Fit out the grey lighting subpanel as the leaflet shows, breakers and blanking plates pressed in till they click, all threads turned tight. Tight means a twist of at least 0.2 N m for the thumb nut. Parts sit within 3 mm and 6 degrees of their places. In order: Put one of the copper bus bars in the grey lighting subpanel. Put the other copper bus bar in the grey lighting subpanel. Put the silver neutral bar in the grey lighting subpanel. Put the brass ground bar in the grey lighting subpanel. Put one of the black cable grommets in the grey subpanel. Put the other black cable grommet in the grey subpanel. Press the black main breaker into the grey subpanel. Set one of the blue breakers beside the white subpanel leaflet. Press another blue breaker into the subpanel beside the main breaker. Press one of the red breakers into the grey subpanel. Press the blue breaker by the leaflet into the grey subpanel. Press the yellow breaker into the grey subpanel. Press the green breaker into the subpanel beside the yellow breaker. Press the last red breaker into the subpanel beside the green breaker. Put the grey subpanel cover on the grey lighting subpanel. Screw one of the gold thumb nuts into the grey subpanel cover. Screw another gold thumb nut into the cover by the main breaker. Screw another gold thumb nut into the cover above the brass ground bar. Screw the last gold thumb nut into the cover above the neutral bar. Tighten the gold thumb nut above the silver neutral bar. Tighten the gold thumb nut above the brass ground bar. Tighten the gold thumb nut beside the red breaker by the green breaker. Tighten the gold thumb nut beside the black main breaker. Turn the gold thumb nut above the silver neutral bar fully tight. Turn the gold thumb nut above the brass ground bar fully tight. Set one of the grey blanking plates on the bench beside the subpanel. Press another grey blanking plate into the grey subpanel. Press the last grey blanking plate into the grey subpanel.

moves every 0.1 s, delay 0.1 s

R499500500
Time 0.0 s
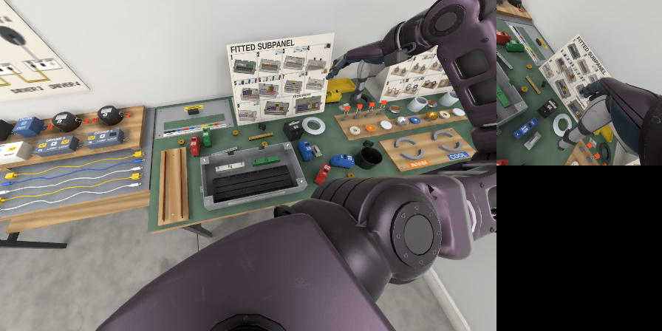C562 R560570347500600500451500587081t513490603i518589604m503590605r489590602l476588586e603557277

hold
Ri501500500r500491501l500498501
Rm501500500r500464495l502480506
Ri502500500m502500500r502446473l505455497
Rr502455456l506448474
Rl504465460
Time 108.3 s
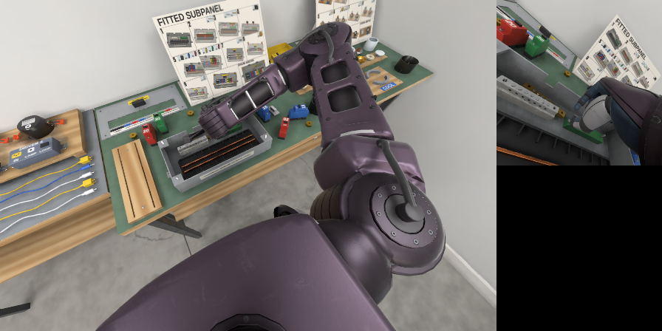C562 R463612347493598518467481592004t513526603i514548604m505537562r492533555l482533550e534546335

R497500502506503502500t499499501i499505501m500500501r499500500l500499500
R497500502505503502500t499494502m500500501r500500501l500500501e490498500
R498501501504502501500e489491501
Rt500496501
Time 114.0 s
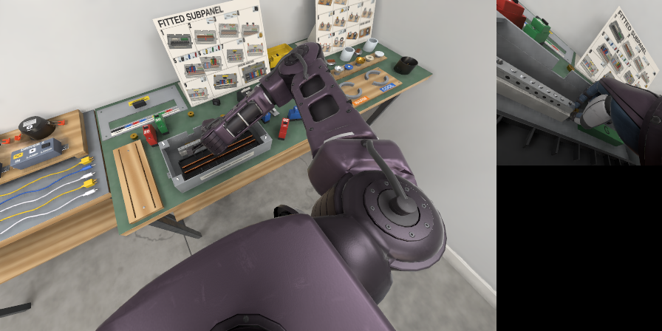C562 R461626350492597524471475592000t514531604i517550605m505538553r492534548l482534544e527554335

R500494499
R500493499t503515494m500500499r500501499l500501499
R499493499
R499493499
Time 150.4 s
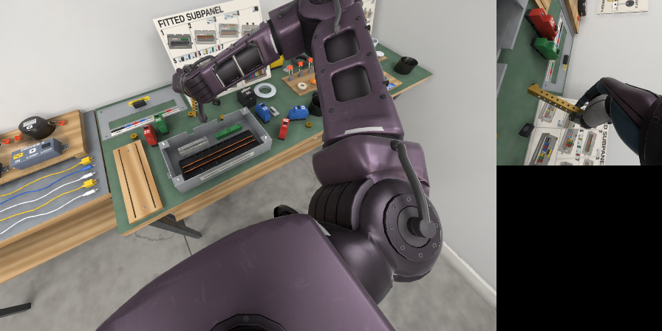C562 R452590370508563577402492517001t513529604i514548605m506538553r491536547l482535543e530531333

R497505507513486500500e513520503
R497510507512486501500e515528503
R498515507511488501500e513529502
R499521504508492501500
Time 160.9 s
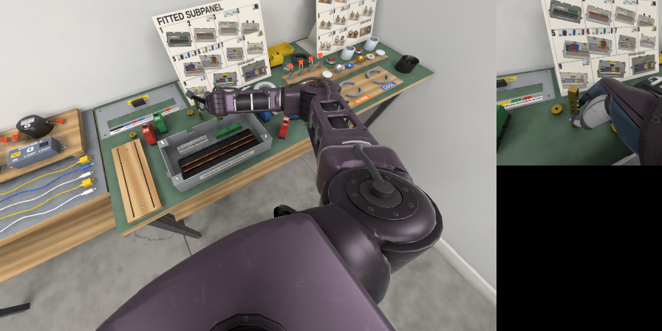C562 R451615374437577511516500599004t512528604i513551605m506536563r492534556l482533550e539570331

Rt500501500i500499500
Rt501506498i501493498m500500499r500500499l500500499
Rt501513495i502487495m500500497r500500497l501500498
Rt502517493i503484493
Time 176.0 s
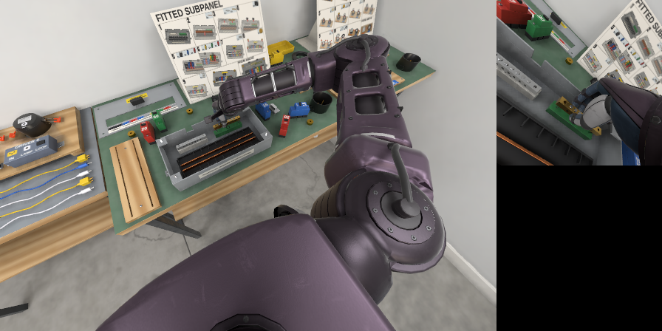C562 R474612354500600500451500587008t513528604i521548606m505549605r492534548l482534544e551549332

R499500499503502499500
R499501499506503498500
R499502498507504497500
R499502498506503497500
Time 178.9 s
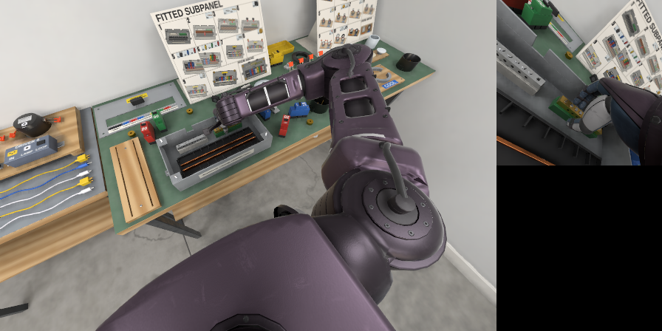C562 R474618354504600509455494589025t513520605i520558606m505558605r492534552l482532547e547553333

R499494499r500500502l500501502
R499484499l500500501e503490500
R498471502500501500500r500500502e503483500
R497460508500504500500e501477501
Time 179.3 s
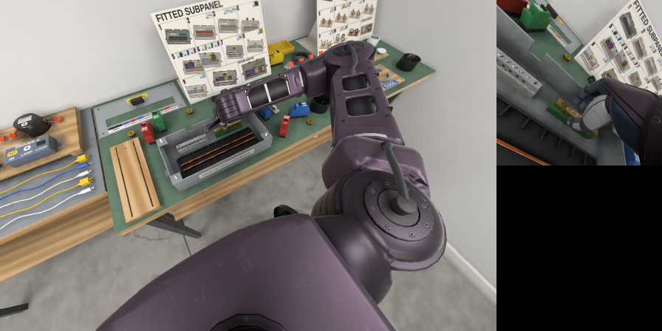C562 R474613355504600509455494589024t513521604i520558606m505558605r492534554l482533550e548550332

R493464522499511501500e491481502
R488479540497519501500
R485493553497524502500
R483502559497526502500
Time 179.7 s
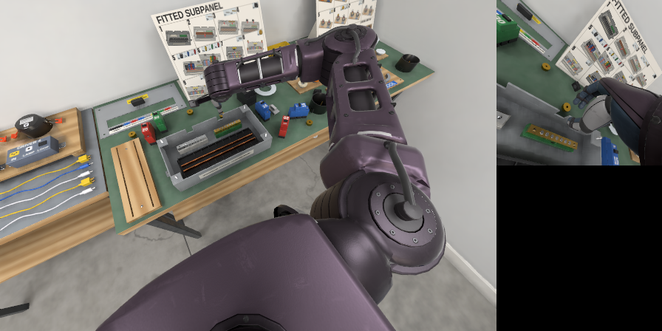C562 R470604369504600505477497597024t513521604i520558606m505558605r492534555l482533550e540546334

R484506559498527503500
R484507559499528503500e442502500
R486510551500524503500e443503495
R488515539501518502500
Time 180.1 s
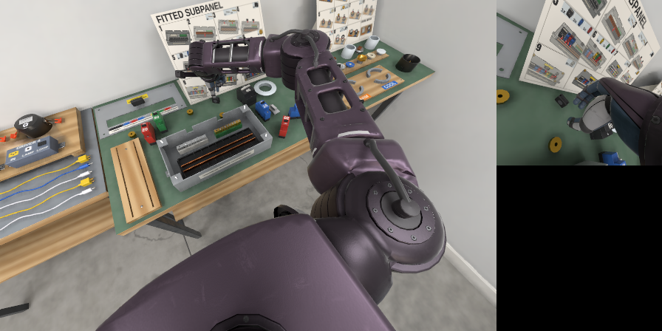C562 R464606392501600500512500599024t513521604i520558606m505558605r492534555l482533550e519548334

R494520523501511501500
R498520510501505500500
R500513502
R500506498
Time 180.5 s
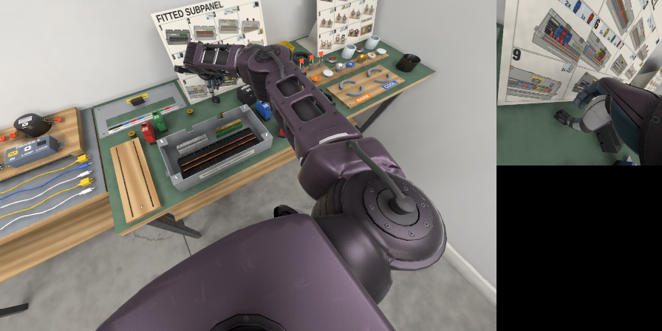C562 R463613398500600499522501597024t513521604i520558606m505558605r492534555l482533550e509554332

hold
R500500499
hold
hold
hold
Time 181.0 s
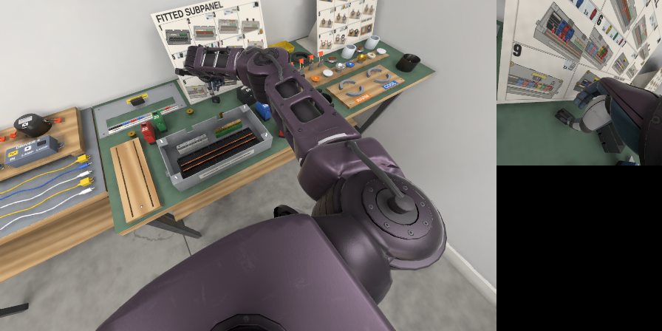C562 R463614398500600500522500597024t513521604i520558606m505558605r492534555l482533550e509554332

R499509498500501500500
R499518498
R499521499500501500500
R500515499
R500508498
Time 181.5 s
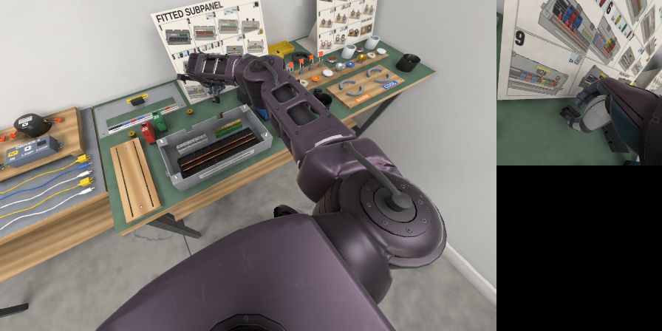C562 R463620398500600500524500597024t513521604i520558606m505558605r492534555l482533550e506559330

hold
hold
hold
Rt500505500i500494500m500495500
hold
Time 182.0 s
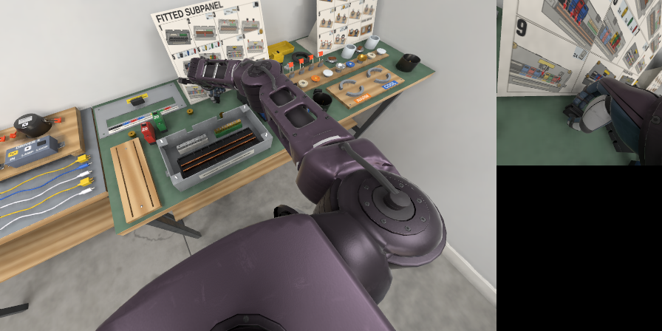C562 R463622398500600500524500597023t513522604i520557606m505557605r492534555l482533550e506559330

Ri500493500m500495500
Rt500504500i500493499m500495500
Rt500504500i500493499m500495500
Rt500502500m500495500
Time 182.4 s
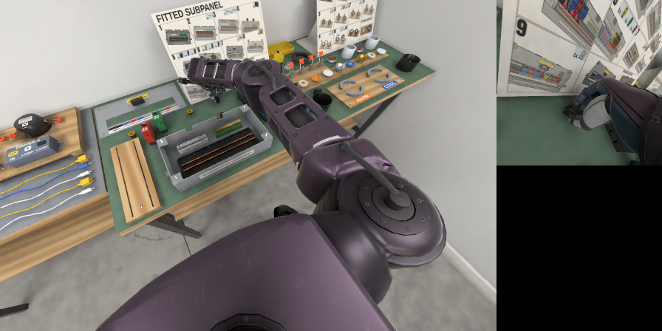C562 R463622398500600500524500597012t513526605i520549606m505551606r492534555l482533550e506559330

Ri500499499m500499499
Rt501508497i499497498m500498498r500500499
Rt501515495i499495498m500496497r500500497l501500498
Rt502517494i499493498m499494497
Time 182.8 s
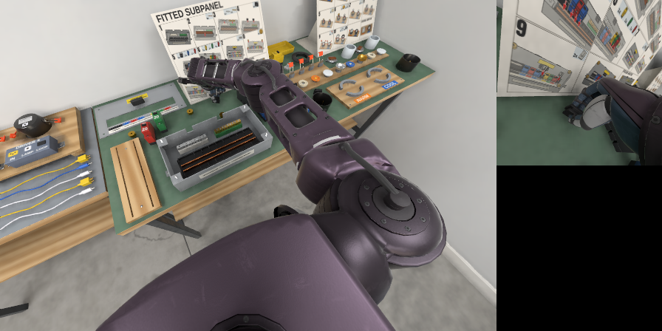C562 R463622398500600500524500597010t513527604i520549605m506550605r492534554l482533549e506559330

Rt501515495m499493497
Ri498492497r500500498l501500498
R500493499i498491497r500500498
R500483499r500500498l500500498
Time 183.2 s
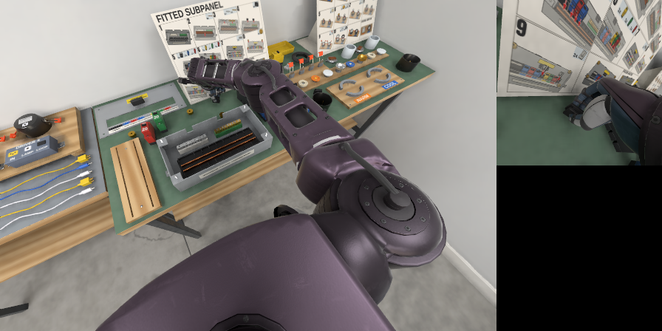C562 R463621398500600500524500597010t513528604i520549605m505550605r492534551l483533547e506559331

R498469495500499500500
R496458489500496500500i499492497r500500498l500500498
R492458475500490500500e525469509
R486470458500482500500
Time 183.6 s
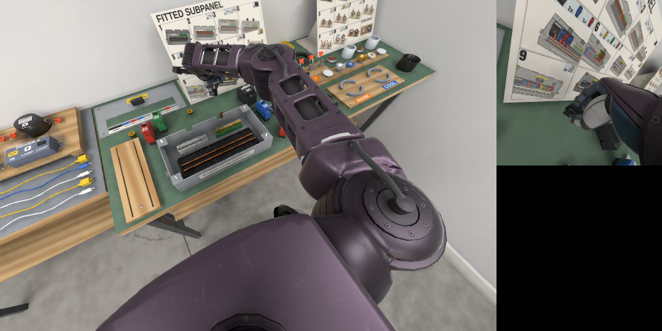C562 R461607394500600500518500598009t512528604i520549605m505550605r492534549l482533545e513549333

R482484445500477500500r499501498l500501499
R479491440500474500500
R478494438499474500500
R478496437499473500500e509490500
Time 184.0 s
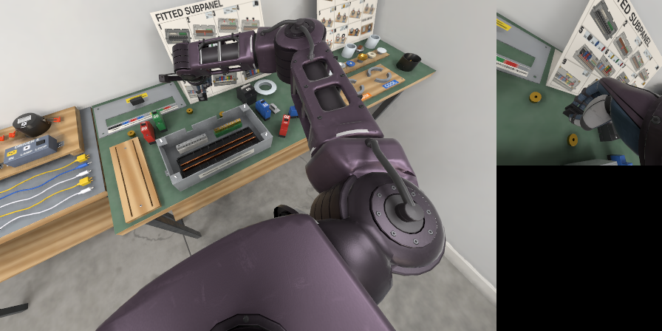C562 R453601372500600501484499599009t512528604i520549605m505550605r491535548l482534544e522543335

R479496440499474500500e504492500
R481497443499476499500t502514495r500501499l500501499e500496500
R485501457499482499500e497500500
R491510475499489500500e496506500
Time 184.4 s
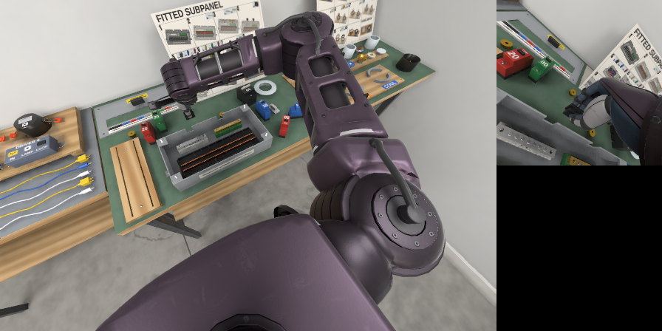C562 R446601351500600501454499589009t513527604i520549605m505550605r491535547l482534543e523542335

R496512491e497505500
R499507497e499503500
hold
hold
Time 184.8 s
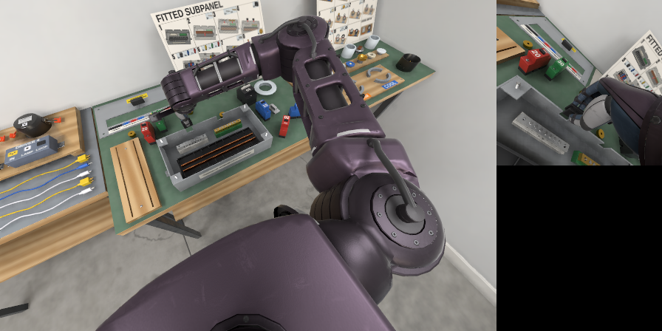C562 R445604348500600500451500587009t513527604i520549605m505550605r491536547l482535543e522543335

hold
hold
R500500499
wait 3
R500500499498502504500
R501501499496504509500
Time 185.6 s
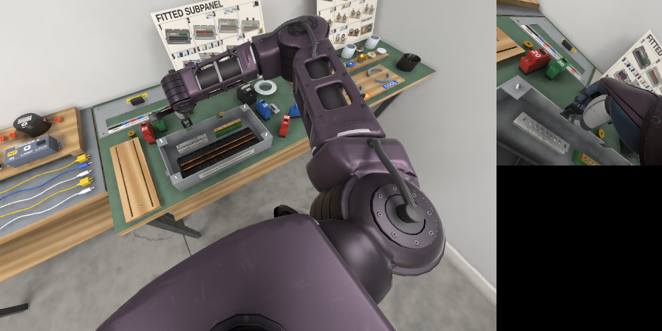C562 R445604348499600500451500587009t513527604i520549605m505550605r491536547l482535543e523543335

R502501500495504511500
R502501500496503509500
R500502499498502506500i498491497m500494498r500501500l500501500
R499504498
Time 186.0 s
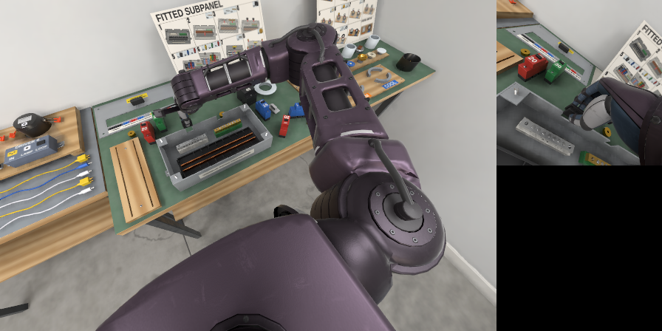C562 R445605349486599494456499590009t513527604i520549605m505550605r491536547l482535543e528547335

R499505498
R500505499
hold
R501501500
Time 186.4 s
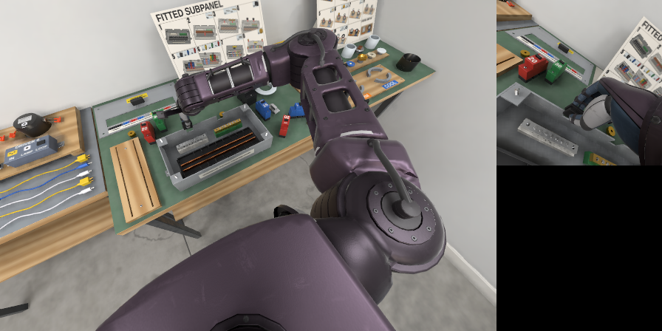C562 R445607349485599494456499590009t513528604i520549606m505550605r491536547l481536543e528548335

R500501499502500497500
R499502498503500494500
R498502497504500493500
R498502497504500494500
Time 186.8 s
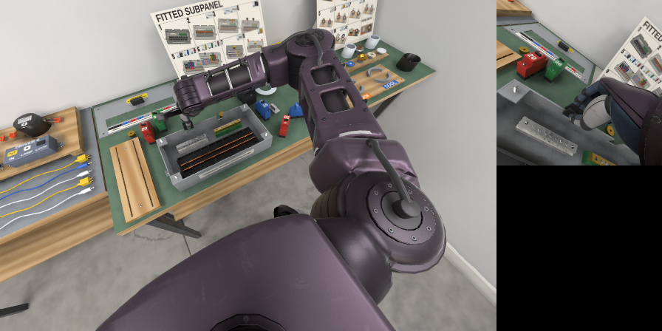C562 R445607349490599497456499590009t513528604i520549606m505550605r491536547l481536543e525547335

R498503497503500495500
R498503498503500495500
R498502498
hold
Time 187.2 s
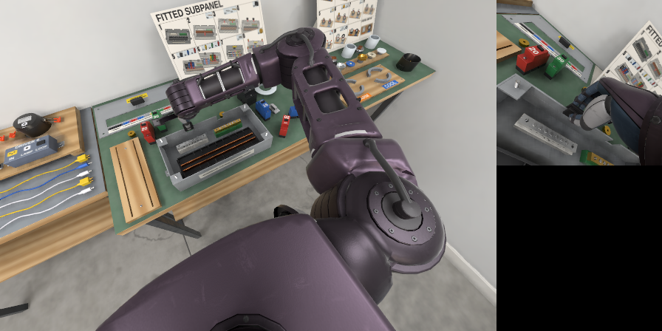C562 R445609348497600501456498590009t513528604i520549606m505550605r491536547l481536543e522547335

hold
hold
R500504498
R500509498
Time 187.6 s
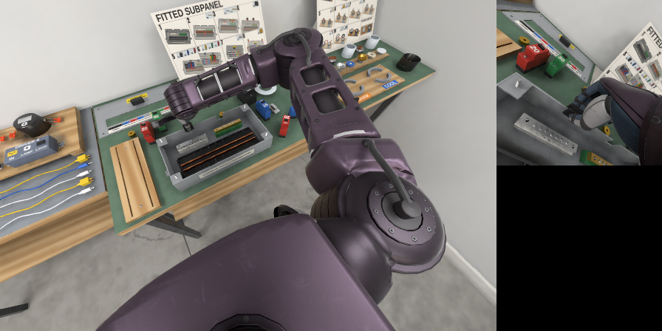C562 R445609348497600501456498590009t513528604i520549606m505550605r491536547l481536543e522548335

R500510499
R500507499
hold
hold
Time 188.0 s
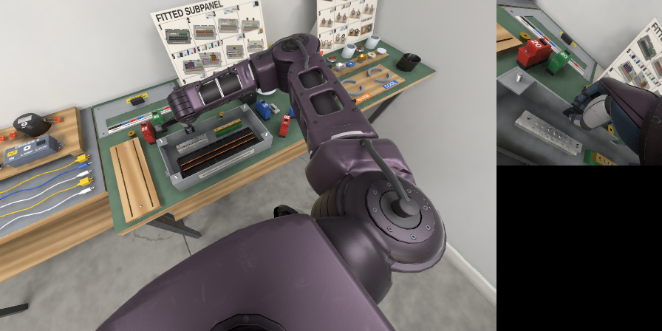C562 R445612348497600501456498590009t513528604i520549606m505550605r491536547l481536543e521550335

hold
R499500498t501507498i499495498m500497498
Rt500501500i500499500m500499500
Rt500498500i500502500m500502500
Rt500496500i500504500m500504500
Rt500493500i500509500m500507500r500500501l500500501
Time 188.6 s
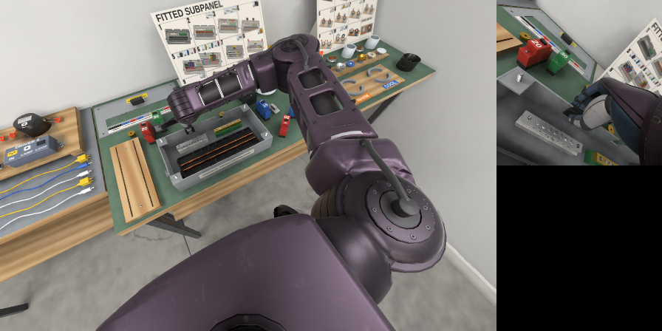C562 R444613348497600501456498590014t513525604i520551606m505552605r491536547l481536543e521550335

R500500499i500508499m500507500r500500503l501498504
Rt500497500i500505500m500504500r500499504l500499503
Rr500498506l501498504
Rt500501500l500500502
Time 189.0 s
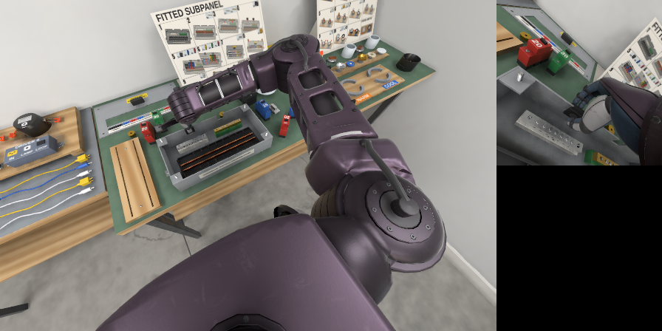C562 R445613348497600501456498590026t513520604i520558606m505558605r492535551l482534546e521550335

Ri500499500r500500502
R500493499r500500502l500500501e499494500
R500483499l500500501e502487501
R507473502500501500500
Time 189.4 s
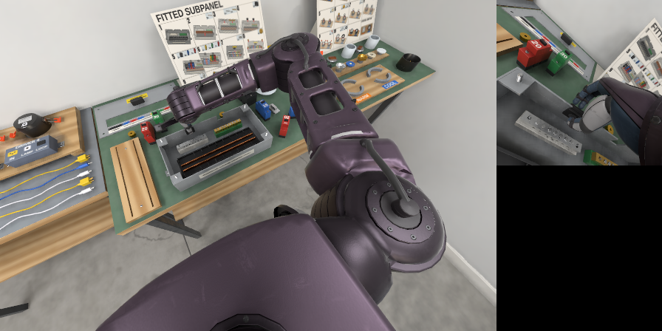C562 R445610348497600501456498590024t513521604i520558606m505558605r492534554l482534548e522548335

R520470508500503500500r500499501l500500501
R536475516500505500500
R549488522500507499500e546492499
R556498525500508499500l501499501e548497496
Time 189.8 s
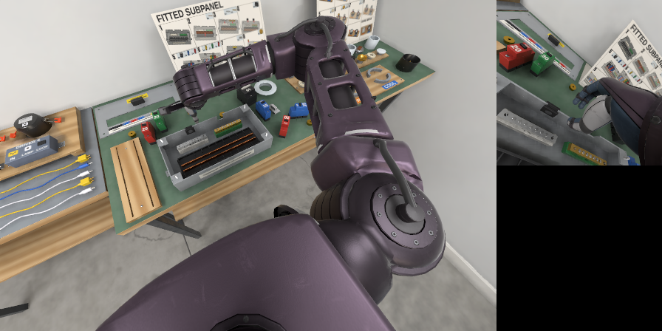C562 R457602354497600501462498592024t513521604i520558606m505558605r492534555l481534549e534543335

R558502526500508499500e551498492
R557503526500508500500e550500489
R557501526499508500500
R558501527500508499500
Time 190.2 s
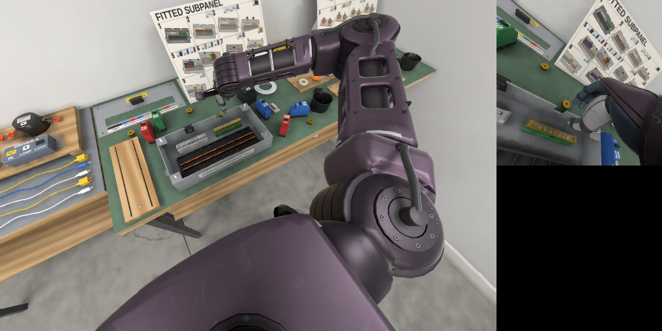C562 R481601365497600501472498596024t513521604i520558606m505558605r492533556l482533550e554542330

R558502527500508499500
R558502527500509499500
R557502526500509499500e531502483
R557502526500508499500e528501483
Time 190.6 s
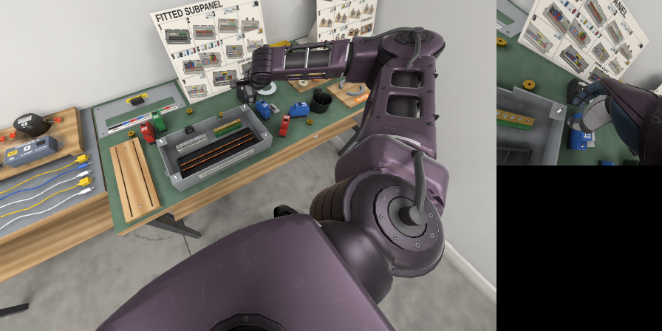C562 R504603376499600501484499599024t513521604i520558606m505558605r492533556l482533550e569544324

R557501526500508500500e524502484
R558502527500508500500e522503484
R557502527500508499500
R557502526500508499500
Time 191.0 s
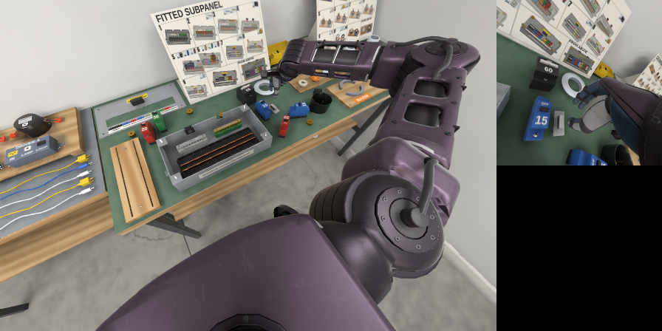C562 R528604387499600500494500600024t513521604i520558606m505558605r492533556l482533550e578545317

R557501526500509499500
R558502526500509499500
R557501527501508499500
R557502527501508500500
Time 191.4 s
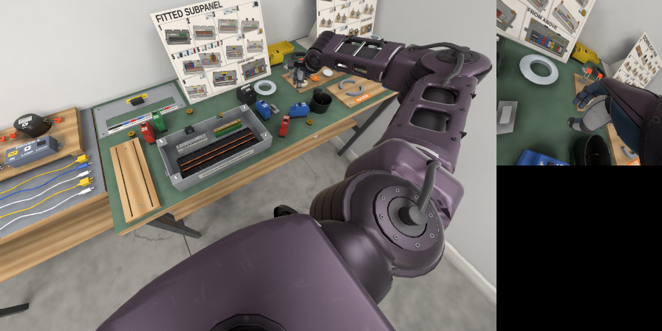C562 R551605398500600500506500600024t513521604i520558606m505558605r492533556l482533550e580547315

R557502527500508500500
R552506524500508499500
R540512519501506499500e483506515
R526517512501504499500
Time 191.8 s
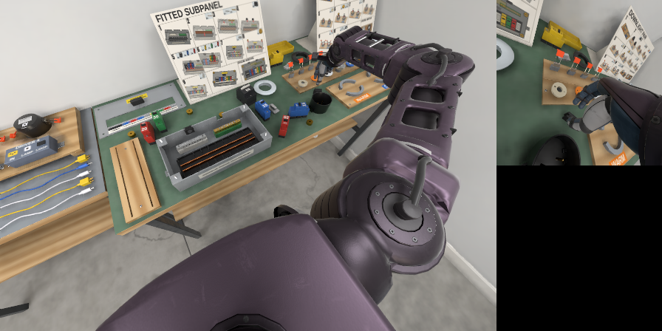C562 R572608407499600499516501599024t513521604i520558606m505558605r492533556l482533550e576549319

R511517506
R502513501
R498506499
hold
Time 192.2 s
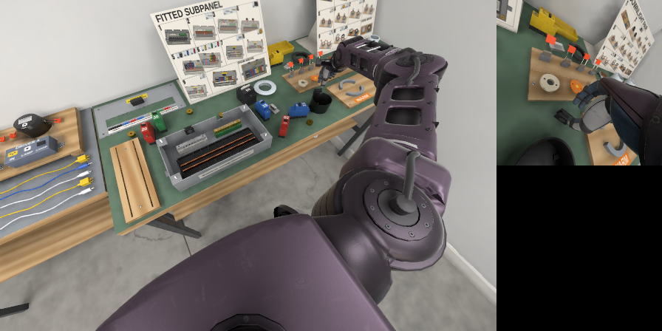C562 R576613409500600500518500598024t513521604i520558606m505558605r492533556l482533550e573551321

hold
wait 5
R498499498
hold
R499499498
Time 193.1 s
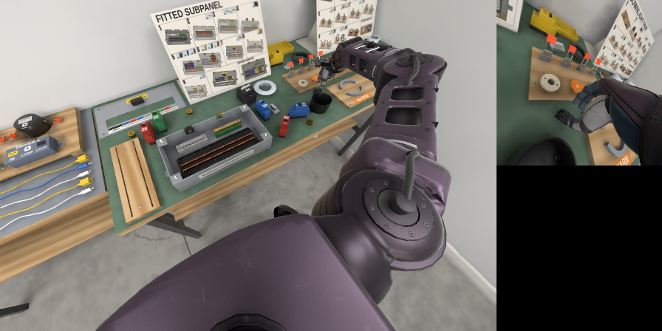C562 R575614409500600500518500598024t513521604i520558606m505558605r492533556l482533550e573551321

hold
hold
R499509498
R500518498
R500520498
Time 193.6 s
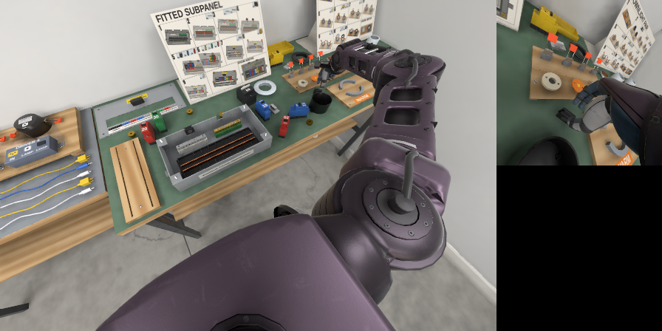C562 R575617409500600500518500598024t513521604i520558606m505558605r492533556l482533550e572553321

R499515498
R499508498
hold
hold
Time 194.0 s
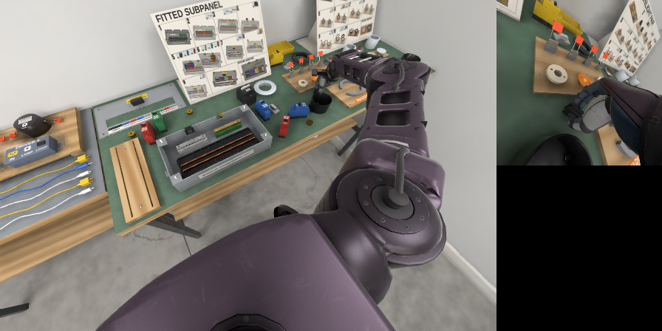C562 R576621409500600500518500598024t513521604i520558606m505558605r492533556l482533550e571555322

hold
Rt500504500i500494500m500495500
hold
Rt500504500i500494500m500495500
Rt500504500i500494500m500495500
Ri500494500m500495500
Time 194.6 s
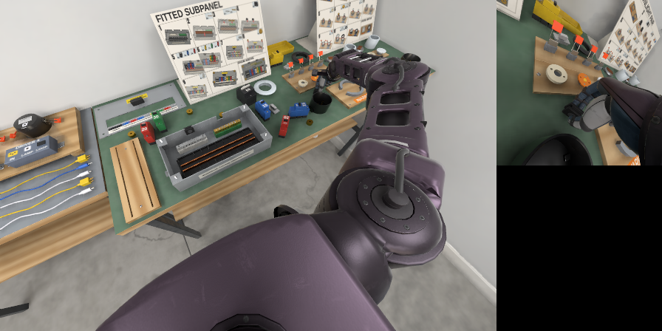C562 R575621409500600500518500598015t513525604i520552606m505553605r492533556l482533550e571555322

Rt500504500i500493500m500495500
Rt500501500i499497499m500499500
R499500498t501507498i499496498m500498498r500500499
Rt501513496i498494497m500496497r500500498l500500498
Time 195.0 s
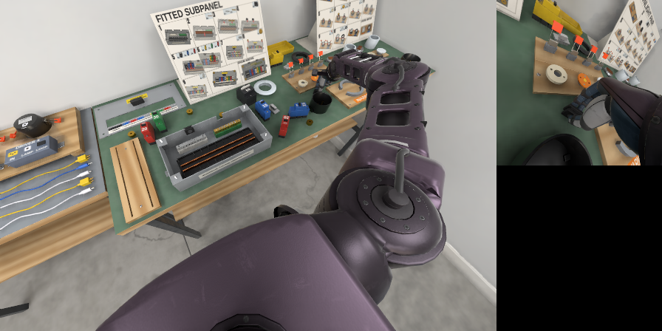C562 R575621409500600500518500598012t512525605i520548606m505550606r492533556l482533550e571555322

Rt502517494i498492497m499494497r500500497
Rt502515495l501500498
Rt502515495m499493497r500500498l501500498
R499493499r500500498
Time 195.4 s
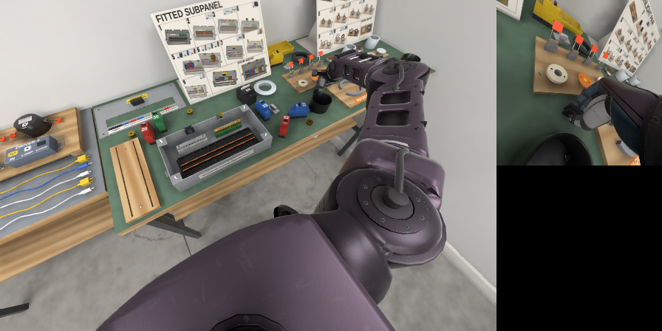C562 R575622409500600500518500598010t512527604i520548606m505550605r492533553l482533548e571555322

R499481499r500500498l500500498
R498466498500499500500
R495451496i498491496r500500498l500500498
R483450491500497500500
